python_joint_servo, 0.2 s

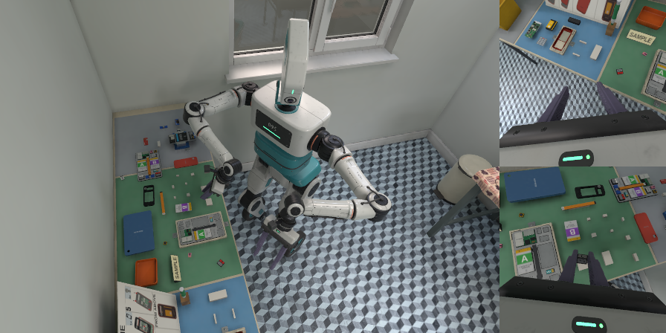R joints 97 9 -105 97 -104 99 140, 474 -88 908, 30 -41 -86, -79 -61 1, 25. L joints 95 70 -90 115 -109 75 52, 527 337 982, 50 4 -87, 7 -100 0, 70. Torso joints 347. Base. Camera 950 604 2122, -47 -42 -77, -71 71 5
right.servo_j([1.698, 0.162, -1.838, 1.698, -1.811, 1.724, 2.439])
right.gripper.move(0.025)
left.servo_j([1.666, 1.222, -1.566, 2.010, -1.905, 1.306, 0.900])
left.gripper.move(0.070)
torso.move(0.347)
base.move(0.000, 0.000, 0.000)

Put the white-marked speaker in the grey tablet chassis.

right.servo_j([1.684, 0.014, -1.826, 1.549, -1.846, 1.683, 2.310])
right.gripper.move(0.022)
left.servo_j([1.666, 1.223, -1.566, 2.010, -1.904, 1.304, 0.898])
